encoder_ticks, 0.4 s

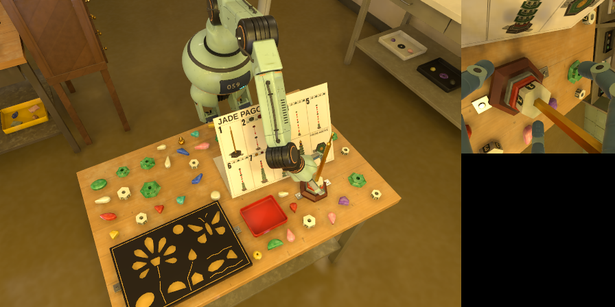R joints 12 60 66 44 63 -88, 600 18 70, 1 60 -80, 64 61 47, 110, tips 0 -65 145, 53 30 147, -55 31 146. Torso joints 270. Base. Camera 1043 -511 1029, -55 26 -79, 45 89 -2
2183,2729,2795,2544,2761,1047,110,0,-65,145,53,30,147,-55,31,146,270,0,0,2048

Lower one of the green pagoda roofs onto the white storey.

2213,2702,2787,2521,2801,1054,105,0,-60,146,52,30,147,-53,31,147,270,0,0,2048
